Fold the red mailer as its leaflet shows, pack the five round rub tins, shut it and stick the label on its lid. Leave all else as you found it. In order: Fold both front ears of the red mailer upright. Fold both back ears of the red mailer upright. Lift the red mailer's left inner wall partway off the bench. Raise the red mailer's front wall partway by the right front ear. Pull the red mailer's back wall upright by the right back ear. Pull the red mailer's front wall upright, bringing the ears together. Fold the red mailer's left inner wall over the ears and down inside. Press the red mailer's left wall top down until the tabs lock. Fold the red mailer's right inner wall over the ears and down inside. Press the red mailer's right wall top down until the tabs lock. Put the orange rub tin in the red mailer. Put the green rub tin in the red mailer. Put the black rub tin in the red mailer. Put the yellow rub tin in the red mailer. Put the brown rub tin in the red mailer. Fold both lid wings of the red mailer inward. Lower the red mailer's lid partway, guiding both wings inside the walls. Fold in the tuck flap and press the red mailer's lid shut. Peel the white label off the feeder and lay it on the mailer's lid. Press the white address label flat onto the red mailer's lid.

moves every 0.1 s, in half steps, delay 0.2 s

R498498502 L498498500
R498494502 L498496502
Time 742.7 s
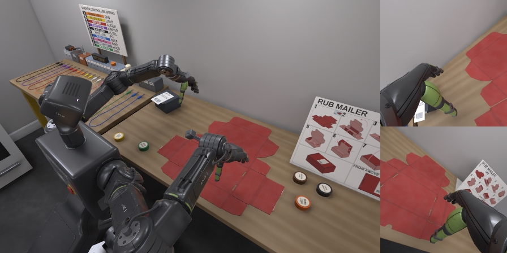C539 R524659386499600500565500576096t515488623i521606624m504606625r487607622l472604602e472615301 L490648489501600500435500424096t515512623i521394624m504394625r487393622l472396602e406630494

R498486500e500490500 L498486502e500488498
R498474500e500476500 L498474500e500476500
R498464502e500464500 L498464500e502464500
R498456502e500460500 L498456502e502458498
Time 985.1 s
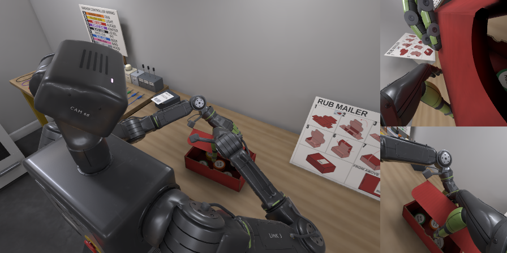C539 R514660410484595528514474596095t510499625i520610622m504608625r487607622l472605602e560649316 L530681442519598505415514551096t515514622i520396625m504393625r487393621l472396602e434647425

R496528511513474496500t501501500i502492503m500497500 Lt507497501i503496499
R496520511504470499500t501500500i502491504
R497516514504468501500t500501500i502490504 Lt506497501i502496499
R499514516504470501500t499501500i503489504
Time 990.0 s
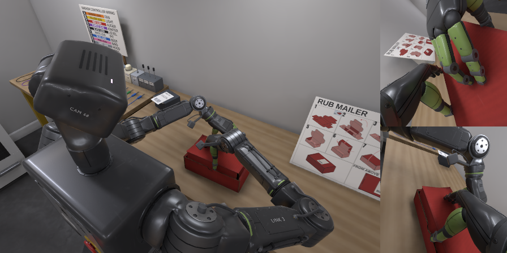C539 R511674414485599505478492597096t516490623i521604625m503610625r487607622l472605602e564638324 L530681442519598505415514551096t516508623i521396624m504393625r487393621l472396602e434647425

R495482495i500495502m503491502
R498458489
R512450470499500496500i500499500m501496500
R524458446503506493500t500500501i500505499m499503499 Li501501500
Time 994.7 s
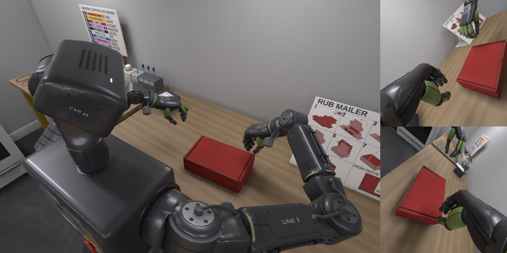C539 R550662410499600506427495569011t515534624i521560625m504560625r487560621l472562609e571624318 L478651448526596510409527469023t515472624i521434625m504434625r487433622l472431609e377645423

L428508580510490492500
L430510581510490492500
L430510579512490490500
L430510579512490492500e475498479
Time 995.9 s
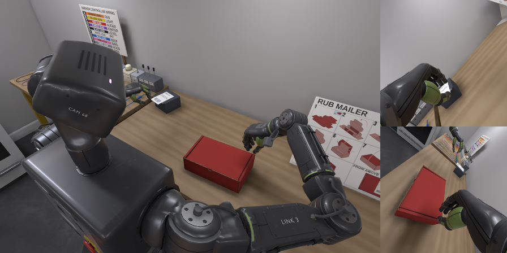C539 R550661410499600506427495569011t515534624i521560625m504560625r487560621l472562609e571624318 L433658502540584537426554459023t515472624i521434625m504434625r487433622l472431609e359644411

L487550546524474472500
L504550531524474472500
L510534514515482483500
hold
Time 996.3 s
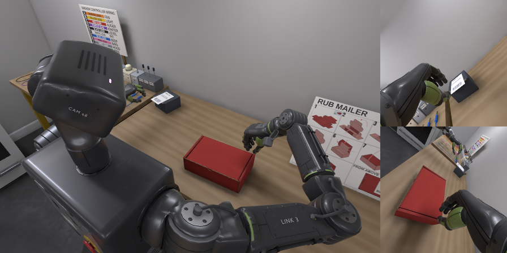C539 R550661410499600506427495569011t515534624i521560625m504560625r487560621l472562609e571624318 L425665516546571553443570457023t515472624i521434625m504434625r487433622l472431609e370656410

hold
hold
hold
hold
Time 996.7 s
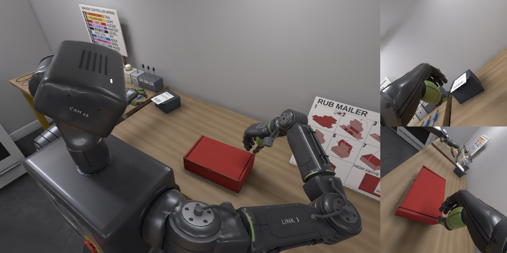C539 R550661410499600506427495569011t515534624i521560625m504560625r487560621l472562609e571624318 L426670519547563562452577458023t515472624i521434625m504434625r487433622l472431609e378663407

L503496496
hold
L503496496
hold
hold
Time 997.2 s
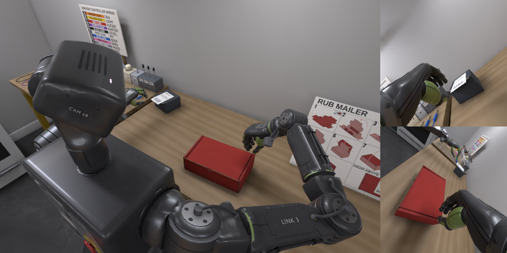C539 R550661410499600506427495569011t515534624i521560625m504560625r487560621l472562609e571624318 L426670519547563562452577458023t515472624i521434625m504434625r487433622l472431609e378663407

hold
L509514506505500493500
L518532513513498486500
L525540517515498484500
L527534517513500486500
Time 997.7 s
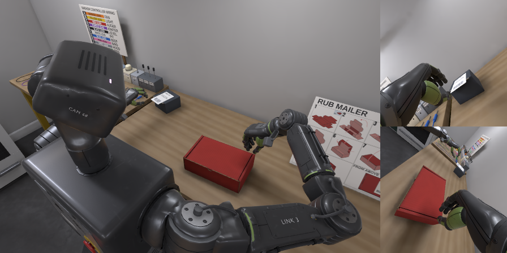C539 R550661410499600506427495569011t515534624i521560625m504560625r487560621l472562609e571624318 L427671519548561563453578459023t515472624i521434625m504434625r487433622l472431609e381664407

L529522518508500491500
L527510519505500495500
L525502519
L525498521
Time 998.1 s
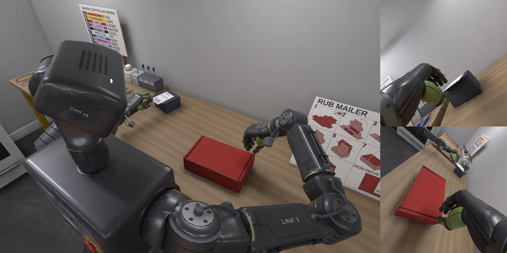C539 R550662410499600506427495569011t515534624i521560625m504560625r487560621l472562609e571624318 L434678524554550568462586466023t515472624i521434625m504434625r487433622l472431609e396666411

L525496521
L523496519
L514498511
hold
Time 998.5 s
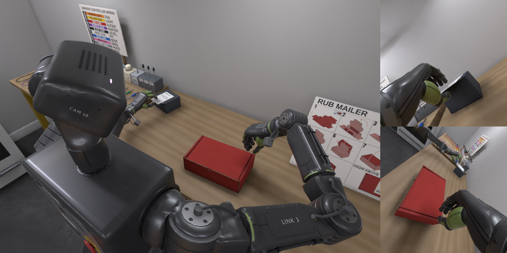C539 R550661410499600506427495569011t515534624i521560625m504560625r487560621l472562609e571624318 L439678529555549568463587467023t515472624i521434625m504434625r487433622l472431609e402662417

hold
hold
hold
hold
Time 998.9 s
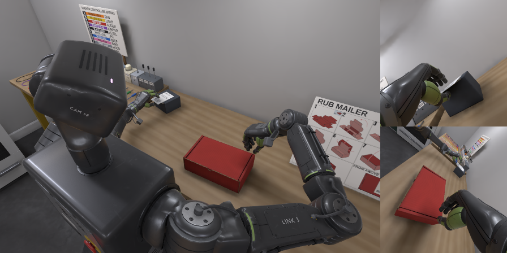C539 R550661410499600506427495569011t515534624i521560625m504560625r487560621l472562609e571624318 L441679530555549568463587467023t515472624i521434625m504434625r487433622l472431609e403660419

L498498498
hold
L498496498
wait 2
Lt500495500i500504500m500505500r500505500l500505500
hold
Li500504500m500505500r500505500l500506500
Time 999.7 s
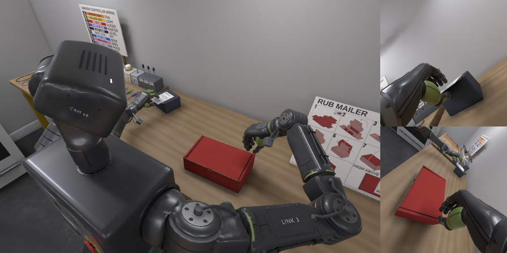C539 R550661410499600506427495569011t515534624i521560625m504560625r487560621l472562609e571624318 L441679530554549568463587467023t515472624i521435625m504434625r487433622l472431609e403660419

Lt500496500i500504500m500505500r500505500l500506500
Lt500496500i500504500m500505500r500505500l500506500
Lt500496500i500504500m500505500r500505500l500506500
Lt500496500i500504500m500505500r500505500l500506500
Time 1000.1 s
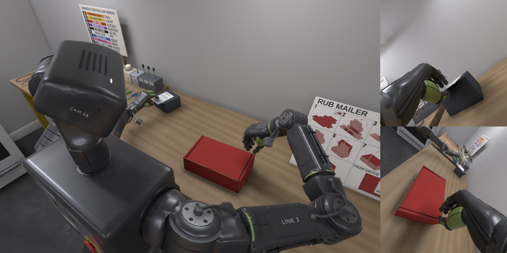C539 R550661410499600506427495569011t515534624i521560625m504560625r487560621l472562609e571624318 L441679530554549568463587467010t515466624i521440625m504442625r487441622l472440610e403660419

Lt500496500i500504500m500505500r500505500
Lt500496500i500505500m500504500r500505500
Lt500499500i500505500m500501500
Lt500495498i500502499m500502498r500504500l500503500
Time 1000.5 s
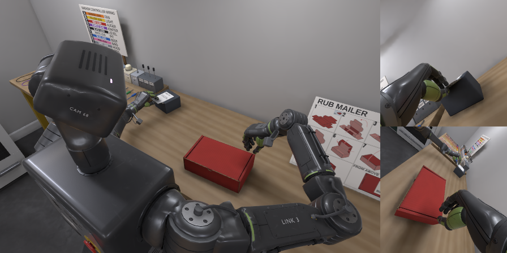C539 R550661410499600506427495569011t515534624i521560625m504560625r487560621l472562609e571624318 L441679530554549568463587467001t515462625i521445625m504447626r487447622l472446610e403660419

Lt501485494i499506497m500505497
Lt503477490i499510495m501507496
Lt503476489i499512494m501508496r501505498
hold
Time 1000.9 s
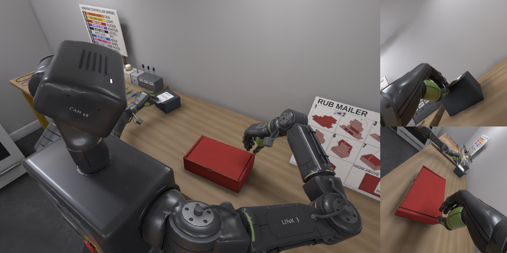C539 R550661410499600506427495569011t515534624i521560625m504560625r487560621l472562609e571624318 L441679530554549568463587467000t515461624i521446625m504447625r487450622l472449610e403660419

Lt503478490i499511495r501506497
hold
hold
L499494496
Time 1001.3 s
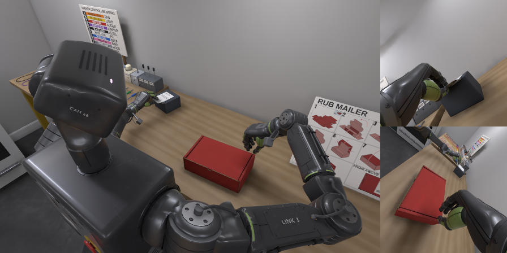C539 R550661410499600506427495569011t515534624i521560625m504560625r487560621l472562609e571624318 L441678530554549568463587468000t515459623i520447624m504448625r487451622l472449610e403660419

L499488496
L499484496
L499482496
L499480496
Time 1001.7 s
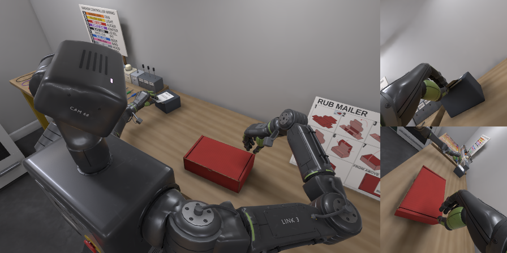C539 R550661410499600506427495569011t515534624i521560625m504560625r487560621l472562609e572624318 L441677530554549568462587467000t515459623i520447624m504448625r487452621l472449610e403661419

L500478498t502479491i500512495r501501500
L500478498
L498472498
L493464493e479504492
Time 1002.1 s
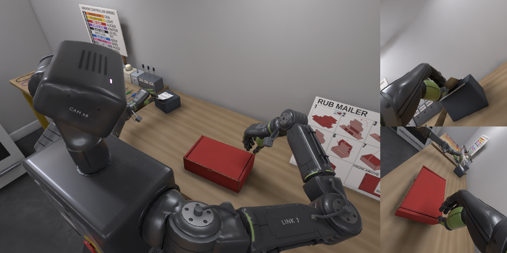C539 R550661410499600506427495569011t515534624i521560625m504560625r487560621l472562609e572624318 L441674530554549568463587467000t516457623i521447625m504448625r488454620l472449610e402661418

L488452488e468506488
L481442480e461506482
L476438475e455504481
L475436473e450500483
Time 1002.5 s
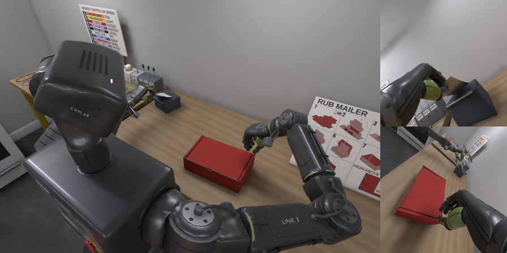C539 R550661410499600506427495569011t515534624i521560625m504560625r487560621l472562609e571624318 L439666529554549568463587467000t516457623i521446625m504448625r488454621l472449610e397663416

L475442473e452498485
L485464483t501481491m500508496e471496491
L495486493
hold
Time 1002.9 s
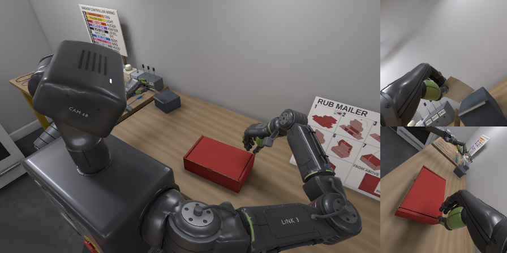C539 R550661410499600506427495569011t515534624i521560625m504560625r487560621l472562609e571624318 L434655524554550568462587467000t516457623i521446625m504448625r488454621l472449610e387663412

hold
hold
hold
L501496496
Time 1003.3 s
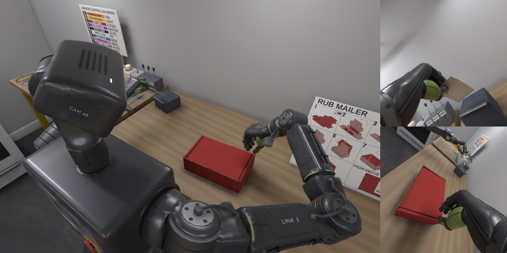C539 R550662410499600506427495569011t515534624i521560625m504560625r487560621l472562609e571624318 L433654524554550568462587467000t516457623i521446625m503448625r488454621l472449610e385663412

L501496496
L501496496
hold
Lt501482492i499513494m502508496
hold
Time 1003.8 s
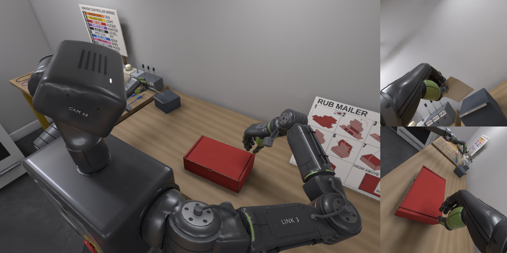C539 R550661410499600506427495569011t515534624i521560625m504560625r487560621l472562609e571624318 L433653523554549568463587467000t516457623i521446625m503448625r488454621l472449610e385663412

hold
Le487494502
Le477490502
L509498483e475494493
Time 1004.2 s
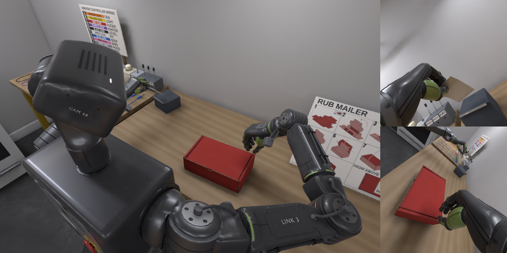C539 R550661410499600506427495569011t515534624i521560625m504560625r487560621l472562609e571624318 L433653523554549568463587467000t516457623i521447625m504448625r488454621l472449610e385663412

R500498500 L537498452502496500500e469508470
R500500500 L561494424502494500500e457510457
R498500500 L569494413502494502500
R498500502 L569490413504496501500e412440502
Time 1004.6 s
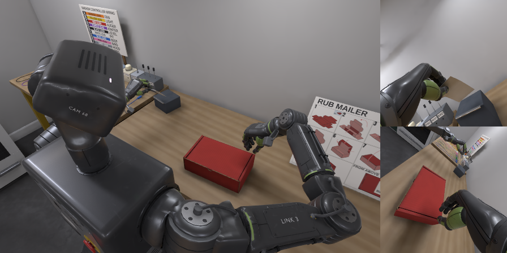C539 R550661410499600506427495569011t515534624i521560625m504560625r487560621l472562609e571624318 L438654518552549569463587467000t516457623i521447625m504448625r488454621l472449610e379662409

L567494413502496500500e417410529
R497500504 L565498412500494500500
L565502414500492502500
R500500502 L567498415502494502500
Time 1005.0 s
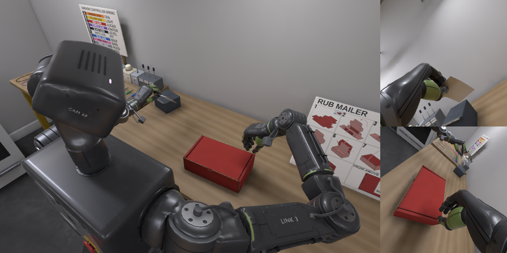C539 R550662411499600506428495569011t515534624i521560625m504560625r487560621l472562609e571624319 L451652502550548572463587468000t516457623i521447625m504448625r488454621l472449610e362651408

L567496413502494502500
R498500500 L567496413502494502500
R498500502 L569494413502496502500
L569494413502496502500t500483492m501509495
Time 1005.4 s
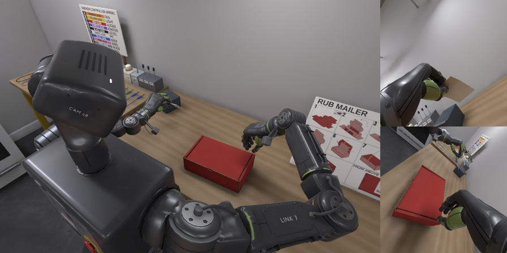C539 R549662412499600506427495569011t515534624i521560625m504560625r487560621l472562609e571624320 L467652481545548575464587466000t516457623i521447625m504448625r488454621l472449610e363649411

R500498502 L569494415502494502500
R500500502 L569494413502494502500
R498500502 L567494415502496502500e582558473
R498500502 L567494415502496502500
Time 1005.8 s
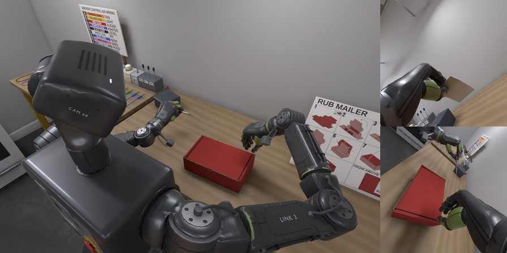C539 R549662412499600506427495569011t515534624i521560625m504560625r487560621l472562609e571625321 L480652465541548577464586465000t516457623i521447625m505448625r488454621l472449610e375659410

R497498504 L567494415502494500500
R497498504 L567494415502494500500
R496500501 L569496415502494502500
R496500501 L567496415502494502500
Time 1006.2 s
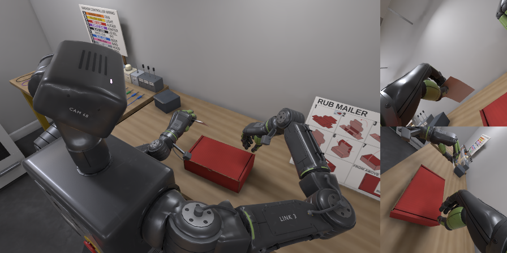C539 R549663413499600506427495569011t515534624i521560625m504560625r487560621l472562609e570625322 L497651445537548580465586464000t516457623i521447625m505448625r488454621l472449610e394671403

R495500503 L567496415502496502500e590514462
L564498420502496500500e583506467
R497500504 L553510433502496500500e568504464
R497500504 L538524448500496500500
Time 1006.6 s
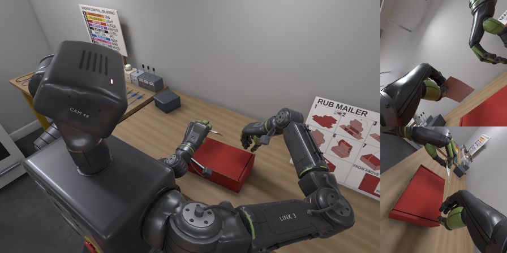C539 R549663414498600506427495569011t515534624i521560625m504560625r487560621l472562609e570625322 L512650427532548582465586464000t516457623i521447625m505448625r488454621l472449610e414677393

R495498503 L518534471
R495498503 L502538490
R495500505 L495538495
R495500505500498500500 L492532490
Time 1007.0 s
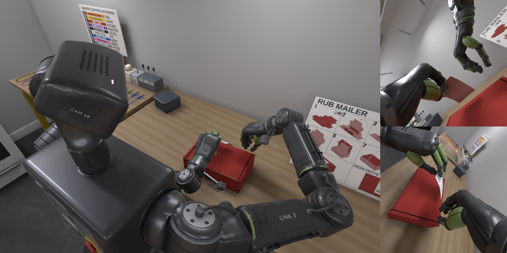C539 R549664415498600506427494569011t515534624i521560625m504560625r487560621l472562609e570625323 L519656418530547583465586463000t516457623i521447625m505448625r488454621l472449610e424678386

L488526486
R486500508 L489524484
R455504524 L488524486
R423508541e482504541 L488524488
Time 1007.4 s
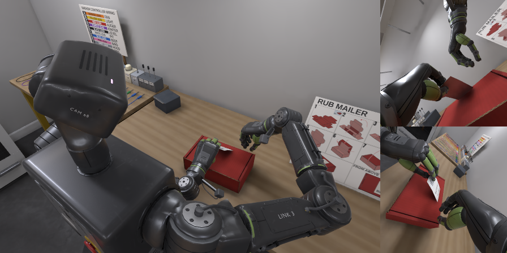C539 R548664416498600506427494568011t515534624i521560625m504560625r487560621l472562609e569625324 L518663415531548583465586463000t516457623i521447625m505448625r488454621l472449610e421679384

R410510546e479502549 L488524488
R417514542 L490522490
R436524525 L495512493
R457528510
